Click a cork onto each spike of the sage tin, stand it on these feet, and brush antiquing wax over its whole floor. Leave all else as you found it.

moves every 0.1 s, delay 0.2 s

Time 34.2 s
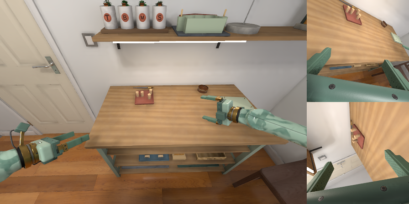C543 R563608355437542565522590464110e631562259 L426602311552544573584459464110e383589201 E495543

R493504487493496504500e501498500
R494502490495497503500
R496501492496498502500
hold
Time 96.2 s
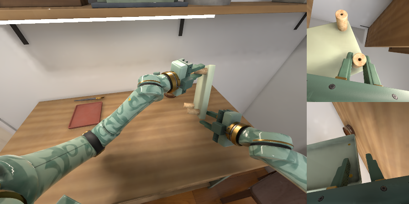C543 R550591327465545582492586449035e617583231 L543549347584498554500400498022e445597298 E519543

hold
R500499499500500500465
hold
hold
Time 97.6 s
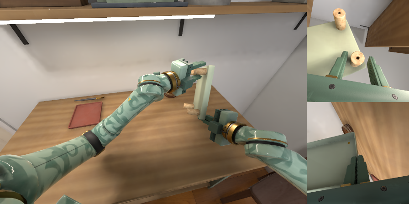C543 R548592328465546582492585449002e616584232 L543549347584499554500400498042e445597298 E519543

L449493509
L444494513499500500500e445487501
L450499517497500501500e450485499
R500500500502499499500 L458514520490499504500
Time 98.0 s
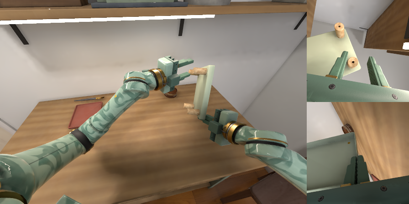C543 R548592328465545582492585449002e616584232 L526547350584499554500400498042e425593299 E519543

R502500501503498497500 L461534523479498508500
R503501502504496494500 L458550522470496512500
R505501504506493490500 L453559518465493515500
R508503505509490486500 L448561513462489517500
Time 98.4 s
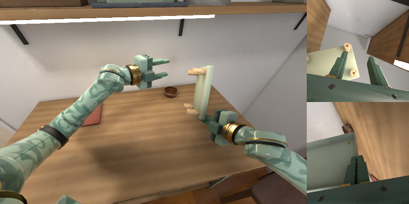C543 R549592328464545582494586450002e616584232 L510554358583512555505401514042e411587299 E519543

R510504506510488483500 L443559509462485518500
R511504507511487482500 L437555505464482519492
R510504506510488482500 L431550502466480520500
R510504506510488483500 L427543499468478521500
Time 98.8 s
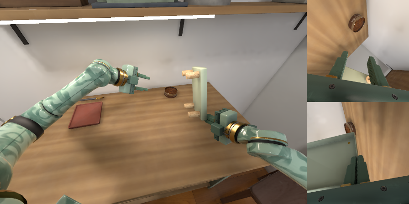C543 R552594331461543581522590463002e621577231 L485583364563563545519431570042e395572299 E519543

R510504506510488482500 L424536496471476523500
R510505506511488482500 L423528496475475524500
R510505506510488483500 L424520496479476524500
R510504506510488483500 L433513501484481520500
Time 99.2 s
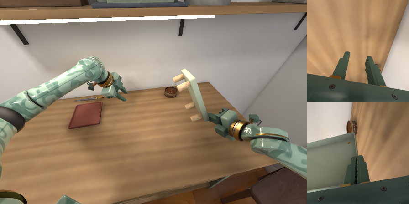C543 R556596333457542580548586481002e623572232 L458599364533590527507469595034e390564298 E519543

R510504506510487482500 L447507509490487514500
R510505506510487482500 L460505517495493508500
R510504507510488483500 L469504521
R510502506510488483500 L472504523
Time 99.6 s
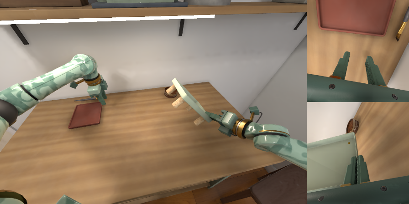C543 R560598336453541578571571505002e626564235 L430605364502600509484492598034e389559300 E519543

R510500506510488483500 L472504524
R510499506510488483500 L473504524501501501500
R511499507509488483500 L473504524
R511498507510488482500 L478503521
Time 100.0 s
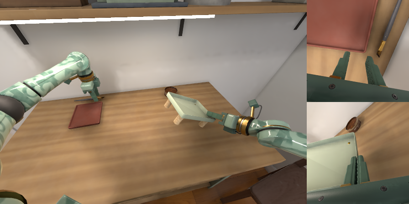C543 R565600340450543575584544531002e626549241 L415607375499600506482494598034e394559303 E519543

R512498507510488482500 L484502515
R511501505509488483500 L491501508
R509504505508490486500
R505508503506493491500
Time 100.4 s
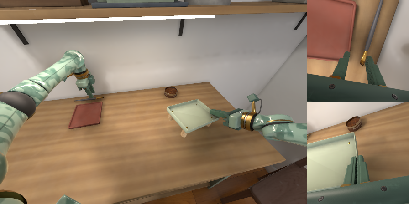C543 R569600342448545573585518550002e624539246 L407609382499600506482494598034e398559306 E519543

R503512501503497496500
R501511500501499499500
hold
hold
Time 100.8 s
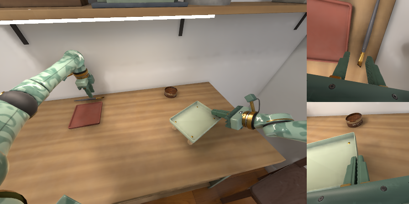C543 R572603344448547571580500560002e622537249 L406609383499600507483493598034e398559307 E519543

hold
R500499499
hold
R500498499
R500498498
hold
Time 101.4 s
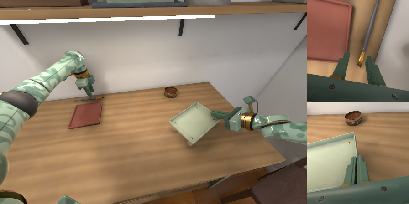C543 R572605344448547571580499560002e622539249 L406609383499600507483492598034e398559307 E519543

R500499499
hold
L499500500
R499503499499500502500 L497503501
R499507499499500503500 L494508502499500500500
R499508499 L489515504498501500500
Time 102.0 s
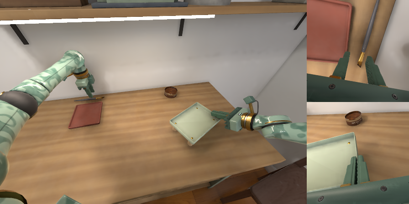C543 R572605344447547571580500560002e622539250 L406609383499600507483492598034e399559307 E519543

R499507499 L486520506498501500500
R500507499e499504502 L489522504498501500500
R500506499 L494521502
R500506499 L498516501
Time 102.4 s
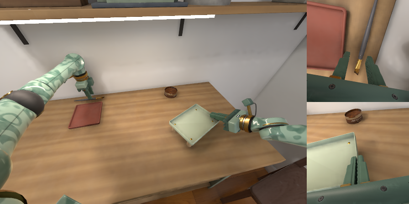C543 R571608344446546570580502560002e622541250 L402615385499600505484495599034e403560310 E519543

R500506499499501500500 L499511501
L500507501
L500506501
hold
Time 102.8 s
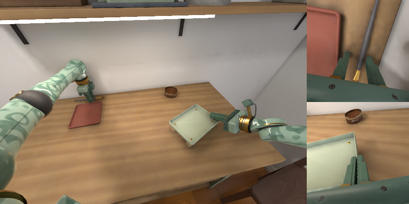C543 R571608344446546571580502559002e622541250 L400622385499600504484496599034e407562311 E519543

hold
R500504499 L500502501
R500502499 L500499501
hold
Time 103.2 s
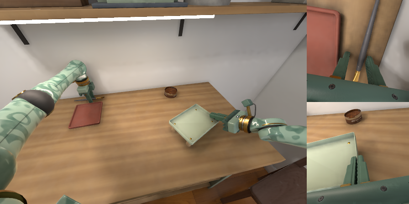C543 R571608344447546571581502559002e622542251 L400622386499600504484496599034e408562312 E519543

R500501499 L500499500501500500466
hold
hold
hold
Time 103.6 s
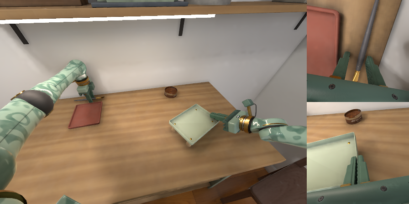C543 R571608344447546571581502559002e622541250 L400622385499600504484496599023e407562311 E519543

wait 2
L500498499
L500492497
L501483494
L504470489
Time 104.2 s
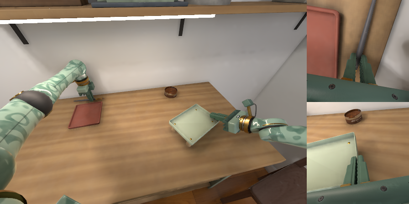C543 R571608344447546571581502559002e622541250 L400621385499600504484496599009e405562310 E519543

L509459486501502499500
L522457488504509497500
L536462493508517496500
L548471500512523496500
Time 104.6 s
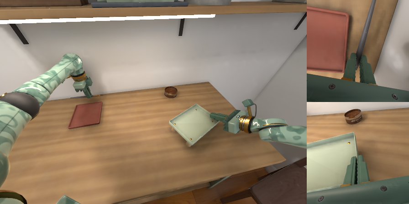C543 R571608344447546571581502559002e622541250 L402610381499600506485494599009e398560306 E519543

L555479505516527496500
L558484507518530497500
L559485507520530498500
L559484507521529500500
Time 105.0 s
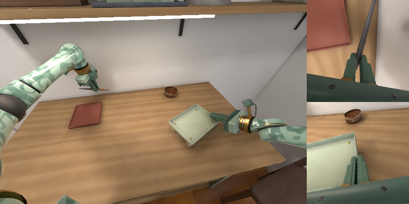C543 R571608344447546571581502559002e622542250 L424597381509597525520474594009e393560302 E519543

L559484507522528502500
L559485508523527503500
L558486509524526505500
L558487511525524507500
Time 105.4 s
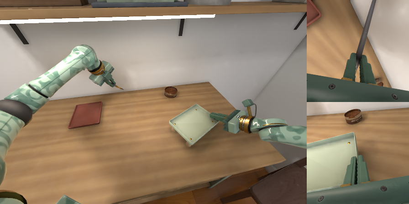C543 R571608344447546571581502559002e622542250 L445591384520588544553453571009e395564303 E519543

L558490513526523508500
L558492515527522509500
L558494516527520511500
L557495516528518512500
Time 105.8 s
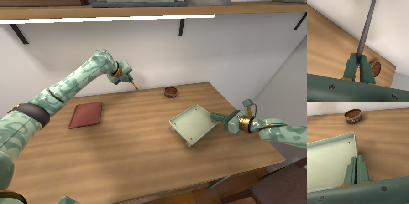C543 R571608344447546571581502559002e622542250 L473585390533569565579442522009e407572307 E519543

L557496517529517513500
L556495517530515514500
L556495516530513514500
L554495515529511515500
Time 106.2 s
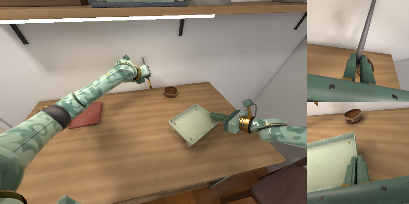C543 R571608344447546571581502559002e622542250 L494584397540550577588455484009e418576310 E519543

L550495514528509515500
L539497510522506511500
L525498505514504507500
L512499502507502504500
